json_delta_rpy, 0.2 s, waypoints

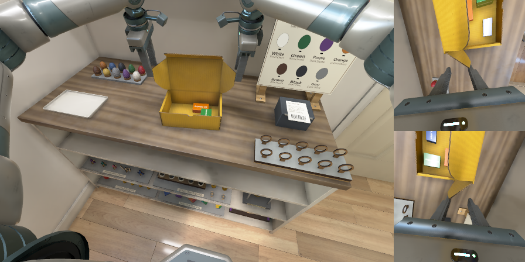R 760 1 182, 22 3 -97, 97 13 23, 53. L 716 337 181, 22 3 -97, -97 -12 -23, 53. Base. Head 13 48. Camera 132 19 527, 65 15 -75, 22 -97 0

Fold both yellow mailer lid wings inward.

{"right": {"position": {"x": -9.2, "y": 6.8, "z": -2.1}, "rotation": {"roll": 0.3, "pitch": 0.2, "yaw": -0.2}}, "left": {"position": {"x": -6.8, "y": -8.0, "z": -2.9}, "rotation": {"roll": -0.2, "pitch": 0.1, "yaw": 0.3}}, "base": {"forward": 0.1, "left": 0.1, "turn_left": 0.0}}
